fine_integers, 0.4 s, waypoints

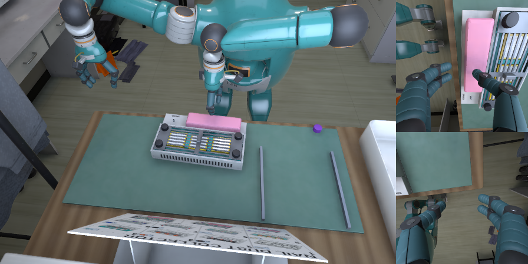R 339 -461 951, 0 1 -100, -9 -100 0, 60, tips 0 -39 146, 12 38 146, -12 38 146. L 355 -102 896, 0 0 -100, 99 -11 0, 38, tips 0 28 145, 12 -27 146, -12 -27 146. Base. Camera 999 -56 1519, -64 -10 -76, -11 99 -3
33879,-46053,95108,-31335,1377,49,6000,0,-3935,14569,1151,3777,14647,-1152,3773,14639,35491,-10178,89640,23347,20952,32,3819,0,2810,14475,1151,-2726,14625,-1152,-2710,14634,0,0,0

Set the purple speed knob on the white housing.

33884,-46031,95110,-31341,1379,52,6013,0,-3892,14570,1151,3811,14650,-1151,3806,14643,35595,1429,90000,27301,15474,-27,3935,0,2908,14603,1151,-2673,14616,-1152,-2657,14626,24,22,2
